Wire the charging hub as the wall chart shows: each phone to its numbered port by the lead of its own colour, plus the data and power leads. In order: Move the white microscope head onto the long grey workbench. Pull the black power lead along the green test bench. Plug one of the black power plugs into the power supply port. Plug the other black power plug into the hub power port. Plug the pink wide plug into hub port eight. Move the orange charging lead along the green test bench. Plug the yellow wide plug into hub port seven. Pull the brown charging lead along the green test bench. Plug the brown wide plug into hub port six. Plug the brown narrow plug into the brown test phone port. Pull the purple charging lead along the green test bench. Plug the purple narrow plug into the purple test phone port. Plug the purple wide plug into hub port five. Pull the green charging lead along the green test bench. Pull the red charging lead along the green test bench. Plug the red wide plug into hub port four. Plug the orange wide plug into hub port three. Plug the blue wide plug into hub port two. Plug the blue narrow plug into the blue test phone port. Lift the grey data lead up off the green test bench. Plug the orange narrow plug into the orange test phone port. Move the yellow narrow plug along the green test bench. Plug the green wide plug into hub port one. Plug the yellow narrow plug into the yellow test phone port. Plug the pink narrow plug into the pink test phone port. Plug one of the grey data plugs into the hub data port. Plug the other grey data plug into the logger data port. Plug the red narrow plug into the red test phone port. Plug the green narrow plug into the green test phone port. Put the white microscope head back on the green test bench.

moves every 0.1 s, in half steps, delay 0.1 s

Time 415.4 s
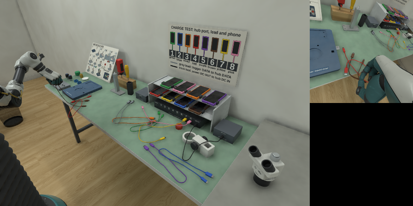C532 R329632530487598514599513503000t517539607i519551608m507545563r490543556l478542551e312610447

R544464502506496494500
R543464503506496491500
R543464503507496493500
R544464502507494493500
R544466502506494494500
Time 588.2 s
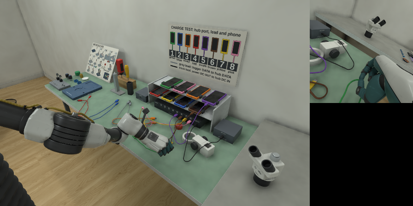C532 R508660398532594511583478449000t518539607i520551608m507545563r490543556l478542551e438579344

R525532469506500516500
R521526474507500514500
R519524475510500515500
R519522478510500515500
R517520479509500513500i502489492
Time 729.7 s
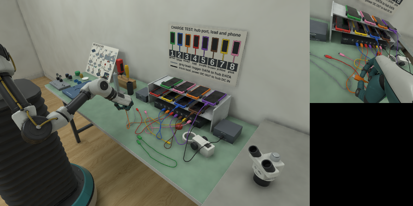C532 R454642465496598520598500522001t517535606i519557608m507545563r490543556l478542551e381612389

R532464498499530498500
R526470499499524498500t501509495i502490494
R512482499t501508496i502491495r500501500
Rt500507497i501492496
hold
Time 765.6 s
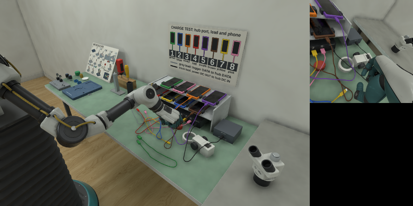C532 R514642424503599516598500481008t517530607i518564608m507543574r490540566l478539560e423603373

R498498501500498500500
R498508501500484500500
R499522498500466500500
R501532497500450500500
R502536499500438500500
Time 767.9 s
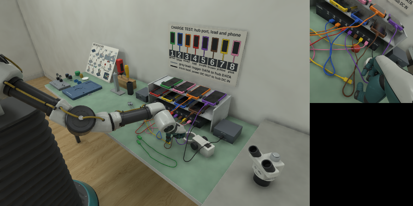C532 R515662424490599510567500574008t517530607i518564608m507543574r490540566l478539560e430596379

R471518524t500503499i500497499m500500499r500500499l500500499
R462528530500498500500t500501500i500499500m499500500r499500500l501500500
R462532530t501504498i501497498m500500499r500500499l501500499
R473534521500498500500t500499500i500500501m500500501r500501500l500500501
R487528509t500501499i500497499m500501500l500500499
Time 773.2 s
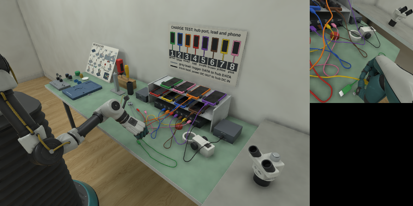C532 R475662433510597523592500460000t517538605i519553608m507543570r490540563l479540556e394623371

R471492529498538501500
R471494529498538501500
R471494532500538500500
R471496532500538500500
R470500534498538501500
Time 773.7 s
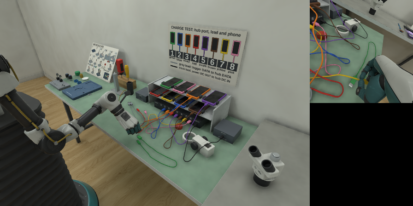C532 R467661440517597518571501430000t517538605i519553608m507543570r490540563l479540556e386628391

R469504540499538498500
R468506543499538498500
R467510544500538500500
R467514544500538500500
R468520543500538500500
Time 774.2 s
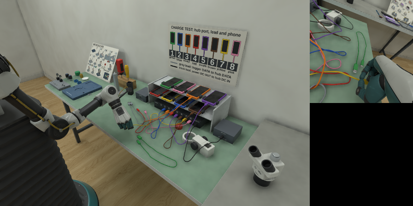C532 R460663450522597510542500409000t517538605i519553608m507543570r490540563l479540556e382626412

R471526539501536502500
R473532532501532502500
R480534521500520500500
R487532509500510500500
R492518503t501500500i500501499m500500501
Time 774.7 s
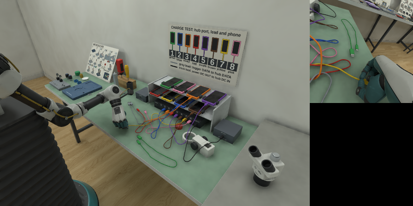C532 R453671459524597503513500401000t517538605i519553608m507543570r490540563l479540556e383620426

Rt500494501i499508500m500500502r500500502l500500502
Rt500492500i499513500l500499503
Rt499491501m499500502r500500502
Ri499506500m499500502r500500502
hold
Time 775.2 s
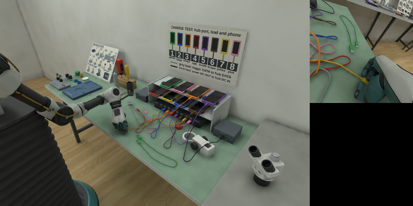C532 R452674460524597503512500401008t517530606i518564608m506543572r490540565l479539559e383620426

hold
hold
hold
R499494498
R499480498500498500500
R499466496500494500500
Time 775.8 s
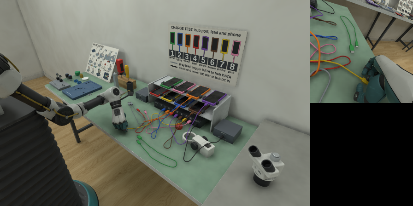C532 R452673460524597503512500401012t517528607i517566608m506543574r490540566l479539559e383620426

R502462492501482497500
R506464484501470497500
R506470479501464497500
R507472478501462497500
R507474478502464496500
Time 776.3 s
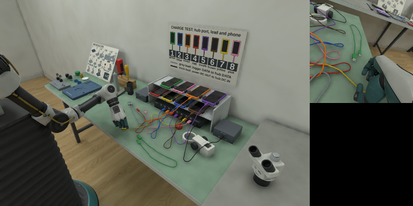C532 R454665456524597509535500406012t517528607i517566608m506543574r490540566l479539559e379624419

R507476481502466496500
R502486489501478497500
hold
R498496501
R498496501
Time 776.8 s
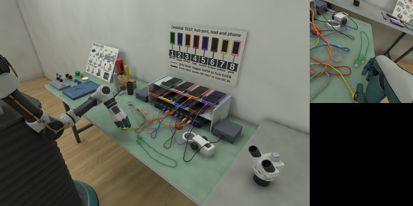C532 R455661453523596515553500415012t517528607i517566608m506543574r490540566l479539559e376628410

R499494498500498500500
R504480492501486497500
R514468486502470496500
R522468476503452498500
R529476471505438497500
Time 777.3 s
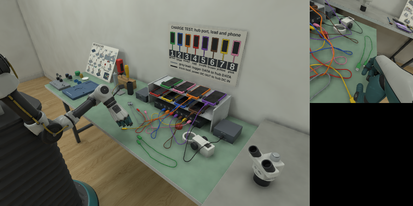C532 R458657452522596519565500424012t517528607i517566608m506543574r490540566l479539559e376629406

R532484469506432494500
R532490469507432496500
R531494470508432497500
R532496472508432497500
R533498471506432498500
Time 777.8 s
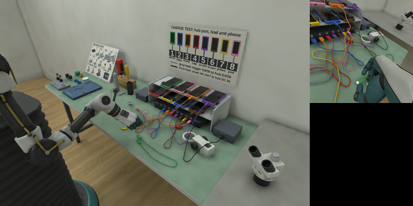C532 R466655444508594534597500478012t517528607i517566608m506543574r490540566l479539559e387626374

R533498471507432500500
R532500472508432502500
R533502473508434504500
R529504478507446503500
R525506483506460501500
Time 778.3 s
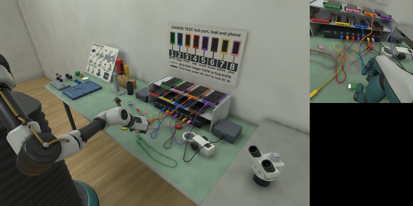C532 R474656437483591537592501540012t517528607i517566608m506543574r490540566l479539559e411599344

R522510486504464502500
R520516487503468501500
R517536489503474501500
R509544492501480502500
R502524499
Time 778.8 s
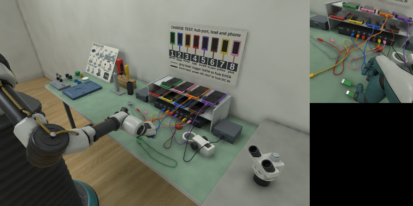C532 R479663433472590534577500564012t517528607i517566608m506543574r490540566l479539559e419592346

R498504501500496500500
hold
hold
R487504513499504498500
R474512527499506498500
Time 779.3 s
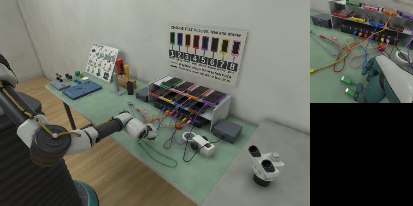C532 R479665433471590533575500567012t517528607i517566608m506543574r490540566l479539559e419595349

R470518534500506500500
R472522533500506500500
R481528522
R491528508
R498522501
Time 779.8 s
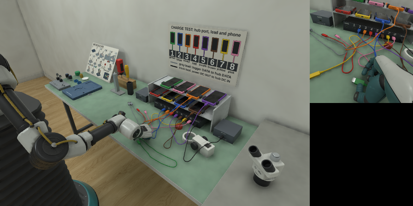C532 R473672440472590534578500563012t517528607i517566608m506543574r490540566l479539559e411606354

R497514499
R498504501
R497502499
hold
Rt500505500i501495500
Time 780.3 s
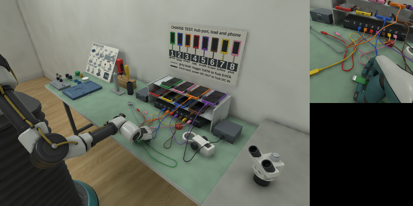C532 R473674440472590534578500563012t517528606i517566608m506543574r490540566l479539559e410608356

hold
Ri500495500
Ri500495500
hold
Rt500500499i501497499r500500499
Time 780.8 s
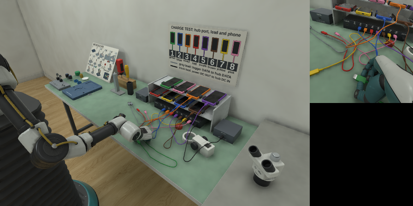C532 R473674440472590534578500563005t518532606i518561608m506543574r490540566l479539559e410608356

Rt501507496i502492495m500501498r500500497l500500498
Rt501514492i503486491m501500497
R497498499t501516492i502486491m501500497r500500497l501500497
R497490499t501517491i503483491m500500497r500500497
R499478498t501515493i501484492m500500497l501501497
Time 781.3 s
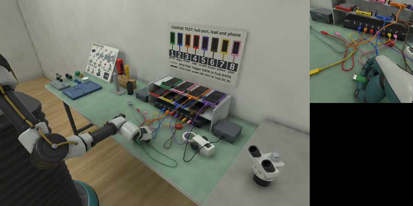C532 R473675440472590534578500563003t519533605i522560607m507543571r491540563l479539557e410608356

R502458499t501510495i499489494m500500497r500500497
R501446497t501507497i500492496m500500497l500500498
R501444497i500492495m500500497r499500497l500500498
R499450498m500500497l500500498
R498468501t501507496m500500497r500501498l500501498
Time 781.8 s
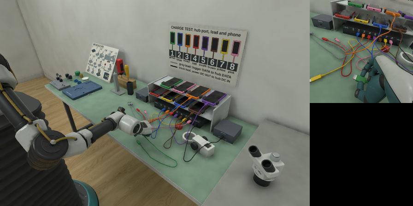C532 R473663439473590534578500563003t518533606i518560608m506544566r490540558l479540553e414601350

hold
Rm500501499l500501499
Rr499501499l500501499
R498494501500502500500
R497482507500510500500
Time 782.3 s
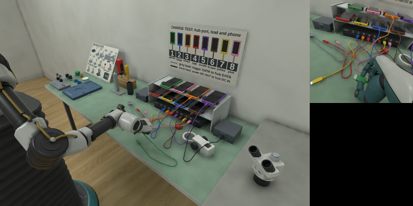C532 R473661439472590534578500563004t518533606i518560608m506544563r490541557l478541551e416598348

R494468513500516500500r500502499
R491464518501524502500
R491468523503530501500
R492474527503534501500t501508496i502491495
R490476528503536501500t501510495i502489494
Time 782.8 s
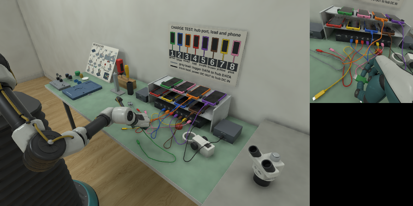C532 R473654443479589540589500546004t518533606i518560608m506544563r490543556l478541551e414599347

R490480528503536501500t501508496i501491495m500501499
R491482530500534500500
R493484529500534500500t501510495i502489494
R493486529500534500500t501508496i502491495
R491490530500534500500t501510495i502489494
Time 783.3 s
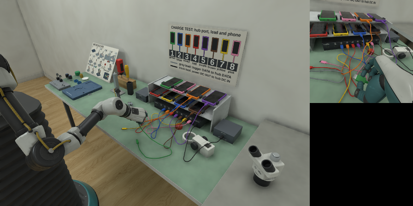C532 R471650451493589546599500514004t518533606i518560608m506545562r490543556l478541551e404613357

R491490533500534500500t501512494i502487493
R491494533500534500500t501514493i503486492
R492496532500534500500t502515491i504484490
R493496526499528498500t501514493i503486492
R494496521497520499500t501515491i503484490
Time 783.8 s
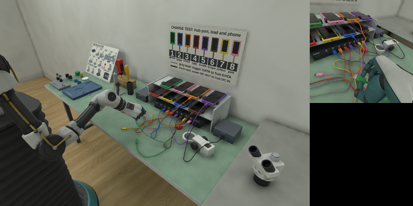C532 R470648459507588547599501483004t519533606i518560608m506545562r490543556l478541551e392625379

R496498512498512501500t501511494i503488493
Rt500507496i501492495
Ri499492495
Rt501507497
hold
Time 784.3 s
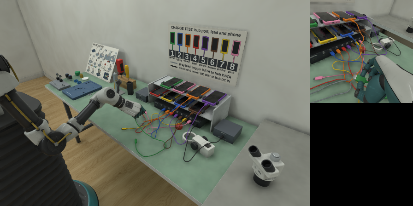C532 R470648461511589545597501476004t518533606i518560608m506545562r490543556l478541551e389627387

hold
hold
hold
hold
B503495504
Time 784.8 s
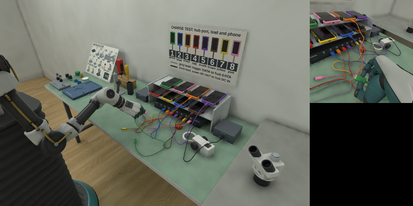C532 R470648461510589545597501476004t519533606i518560608m506545562r490543556l478541551e389627387

B510485513
B519472524
B526463533
B530457538
R504502502500500500500 B530456538
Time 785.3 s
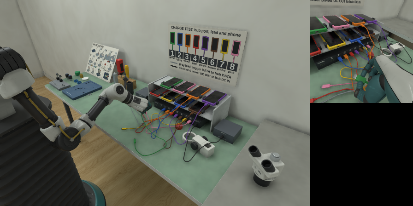C532 R480648473507589546599501484004t519533606i518560608m506545562r490543556l478541551e403627391

B527461533
B520471525
B511484515
hold
hold
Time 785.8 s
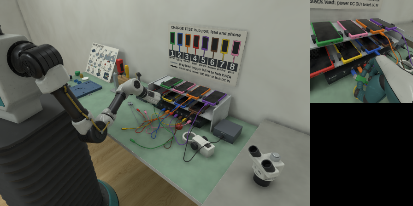C532 R494649489503589546600501493004t519533606i518560608m506545562r490543556l478541551e425628402

hold
hold
hold
hold
hold
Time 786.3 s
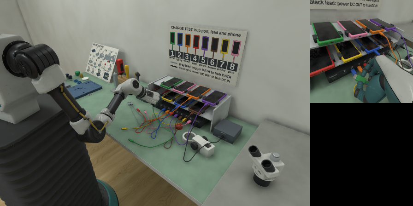C532 R493648489503589546600501493004t519533606i518560608m506545562r490543556l478541551e426627401

hold
hold
hold
hold
hold
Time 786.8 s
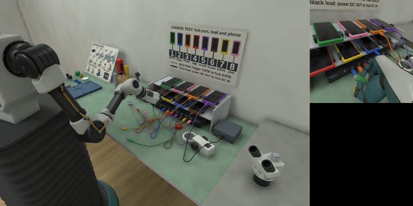C532 R493648489503589546600500493004t519533606i518560608m506545562r490543556l478541551e426627401

R501506504502508499500
R504514509502518499500
R504522514503528501500
R504524514502534499500
R503524515500534500500
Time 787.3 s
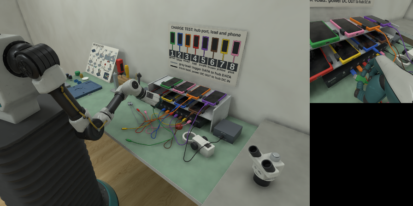C532 R494652491510588547597501478004t519533606i518560608m506545562r490543556l478541551e423628406

R501524516498536501500
R501526516497536499500
R499526517497536499500
R501530516497534502500
R503532519497532502500
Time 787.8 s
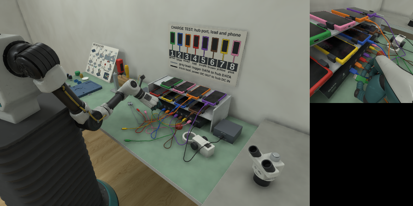C532 R496660495524589539585500447004t519533606i518560608m506545562r490543556l478541551e418626421

R506536520497526502500
R508534519498518501500
R505522511500510500500
Rt500510495i502489495
Rt500508496i502491496
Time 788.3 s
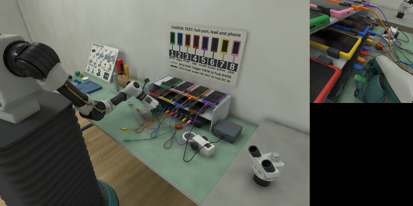C532 R498669499530590533574500433004t519533606i518560608m506545562r490543556l478541551e420621434

hold
Rt500509496i502490495
hold
R501498502497500499500
R503498505495498496500
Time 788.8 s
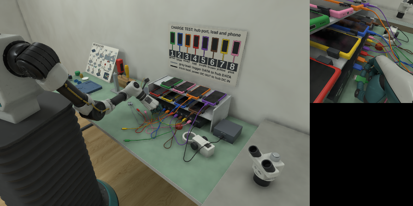C532 R498669499529590533574500433004t518533606i519559608m506545562r490543556l478541551e420621434

R506496508
R507496507
R507496507500500500500
R508498509t501511495i502489494
R507500507t501513494i502487493
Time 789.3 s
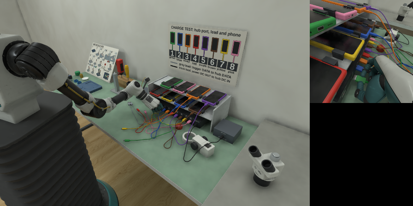C532 R500668501531590531574497433004t518533606i519559608m506545562r490543556l478541551e421620437

R503498505500500500500t501515492i502485491
Rt502516491i503484490
R499498503t502518490i503482489
R499498503500500500500t502518490i501481488
hold
